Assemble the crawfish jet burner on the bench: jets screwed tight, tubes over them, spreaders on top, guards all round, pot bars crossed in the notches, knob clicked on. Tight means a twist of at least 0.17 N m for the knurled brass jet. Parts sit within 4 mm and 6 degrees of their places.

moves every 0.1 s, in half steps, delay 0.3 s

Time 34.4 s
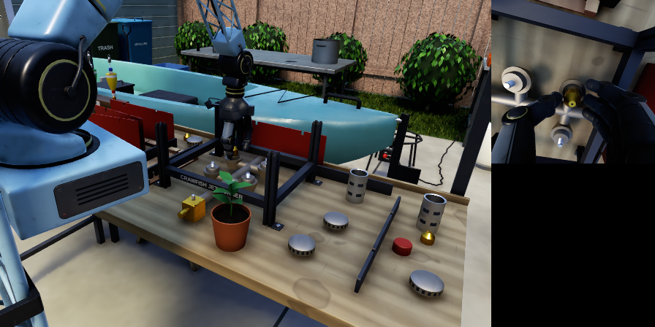C525 R493614524500600500508500600038t500468676i530530678m500530678r470530678e458448469

R500500500500396500500e541502477
R500500500502394501500
R500500500502394501500
R501500498500396500500
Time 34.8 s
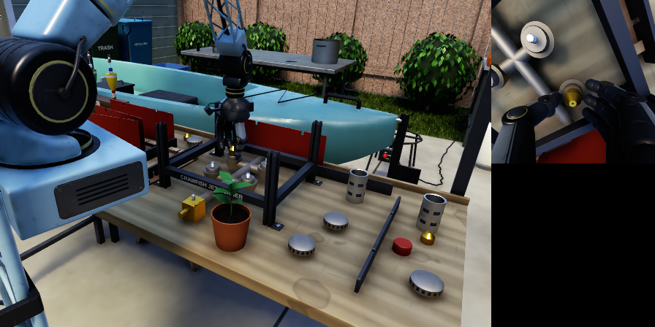C525 R493614524500600500435500576038t500468676i530530678m500530678r470530678e468448463

R501500498501396498500
R500500500501396498500
R500500500500396500500
R500500500500396500500
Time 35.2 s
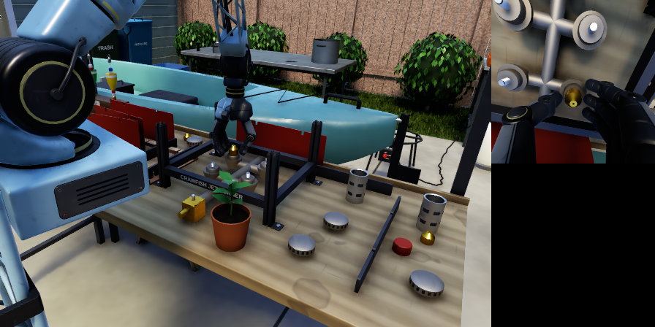C525 R493614524500600500401500517038t500468676i530530678m500530678r470530678e478450457

R500500500500396500500t500501500m500499500r500499500e545516472
R500500500500396500500t500505500i500496500m500495500r500496500
R501500498500400500500m500495500r500495500
R501500498500412500500t500505500i500496500m500496500
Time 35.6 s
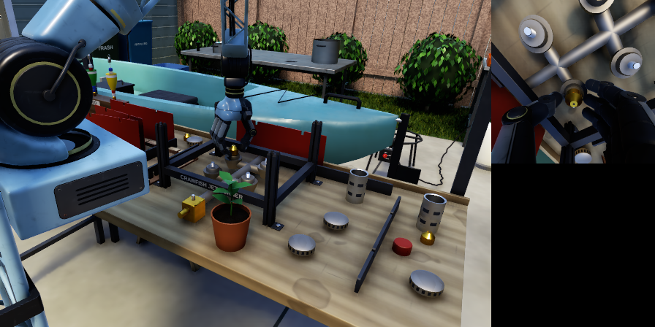C525 R493614524500600500424500435038t500468676i530530678m500530678r470529678e488454451

R498500499500430500500t500502500i500500501m500499500r500499500
R500500500500458500500t500505499i500499500m500497499r500499500
R500500500500484500500t500506498i500498499m500496499r500498499
Rm500497499
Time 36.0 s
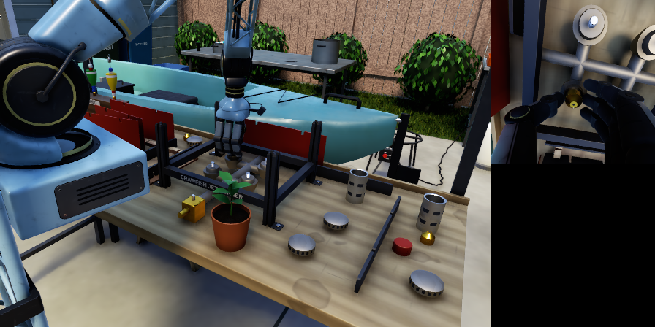C525 R493614524500600500475500403029t500473676i530526678m500526678r470525678e497458446

Rt500506498i500497499m500496499r500497499
Rm500495499
R500500500502518501500t500512496i500494499m500492498r500495499
R501500503502542501500t500520492i500491497m500487496r500491497
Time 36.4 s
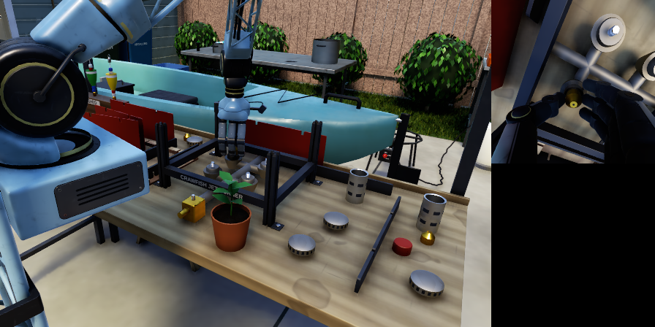C525 R493614524500600500487500401026t500475675i530524677m500525678r470523677e498459446

R501498503500568500500t500522491i500490497m500485496r500490497
R502498501499588502500t500522491i500493498m500483495r500492498
R502498501500598500500i500496499
R503498499500604500500i500497500m500480494r500497500
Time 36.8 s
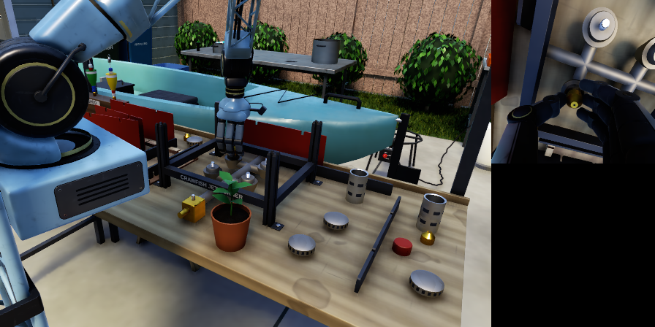C525 R493615524500600500452500412024t500479675i530515674m500526678r470514674e494457448

R503498499500606500500m500479494
R501498498500606500500i500498500m500478494r500498500e446478531
R501498498501606498500
R499498497501604498500m500477493
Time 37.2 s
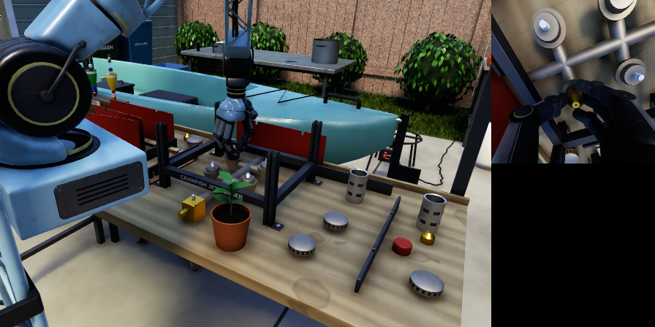C525 R494615524499600500408499462023t500480674i530511674m500527679r470510674e486453453

R499498497501604498500
R498498499498606499500
R498498499498606499500
R498498499498604499500
